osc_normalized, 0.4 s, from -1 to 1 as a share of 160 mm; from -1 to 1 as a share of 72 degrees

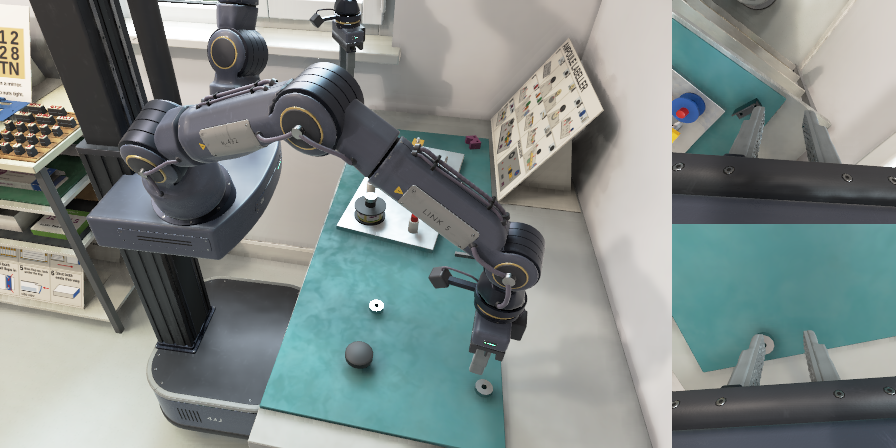R 617 -373 64, -1 1 -100, 18 98 1, 38. L 291 400 190, 0 0 -100, -48 87 0, 38. Base. Camera 461 -833 714, -12 74 -66, 99 16 0

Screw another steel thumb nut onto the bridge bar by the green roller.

[0.081, -0.153, -0.079, 0.003, 0.001, 0.026, 0.30, 0.000, -0.002, 0.001, 0.000, 0.000, 0.000, 0.31, 0.000, 0.000, 0.000]
